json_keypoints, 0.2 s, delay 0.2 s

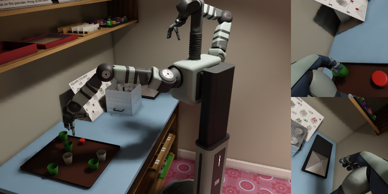R 401 -202 518, -1 0 -100, 100 0 -1, 81, tips 13 -10 103, 18 89 104, 3 90 105, -11 90 102. L 438 591 104, 0 0 -100, -99 16 0, 58, tips 13 -4 105, 20 -75 105, 5 -75 105, -9 -34 56. Base. Camera -771 1059 863, 69 -59 -42, -66 -75 -3
{"right": {"points": [402.3, -201.9, 637.9, 350.8, -201.5, 518.4, 451.4, -201.5, 517.3], "thumb": [12.5, -10.4, 103.3], "index": [17.7, 89.0, 104.3], "middle": [3.3, 89.6, 105.3], "ring": [-10.5, 89.9, 102.2]}, "left": {"points": [438.3, 591.5, 223.9, 399.6, 597.9, 104.0, 476.9, 585.1, 103.9], "thumb": [12.7, -3.8, 104.5], "index": [20.0, -74.8, 105.3], "middle": [5.5, -74.6, 105.4], "ring": [-8.6, -34.1, 55.8]}, "base": [0.0, 0.0, 0.000]}

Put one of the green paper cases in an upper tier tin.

{"right": {"points": [402.3, -201.8, 637.8, 350.8, -201.4, 518.3, 451.4, -201.5, 517.4]}, "left": {"points": [419.5, 633.6, 199.2, 381.0, 640.4, 79.2, 458.6, 628.3, 79.3], "thumb": [12.7, -4.1, 104.5], "index": [20.0, -74.5, 105.3], "middle": [5.5, -74.4, 105.4], "ring": [-8.6, -34.1, 56.1]}}
